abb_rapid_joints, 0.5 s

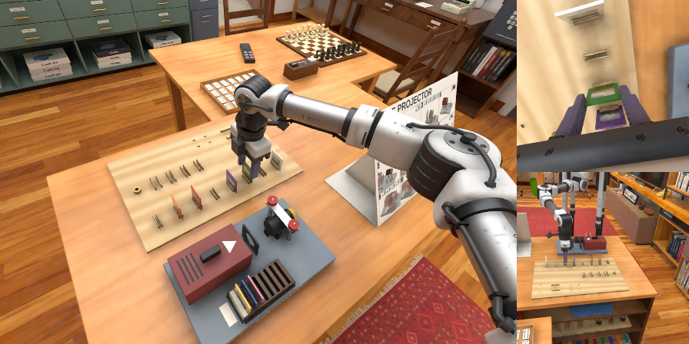R joints 30 88 -97 72 -90 82 -68, 857 65 60, 1 0 -100, -94 -35 0, 49. Torso joints 667. Base. Camera 402 205 578, 62 -24 -75, -26 -96 9
MoveAbsJ [30.0,88.0,-97.2,72.4,-90.0,82.3,-67.8], vmax, fine, tool0;
g_MoveTo 49.1;
Set_torso [667.3];
Set_base [0.0,0.0,0.0];

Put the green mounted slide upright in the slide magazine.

MoveAbsJ [37.2,93.2,-94.2,90.3,-87.1,85.7,-57.5], vmax, fine, tool0;
g_MoveTo 44.2;
Set_base [0.1,0.1,0.0];
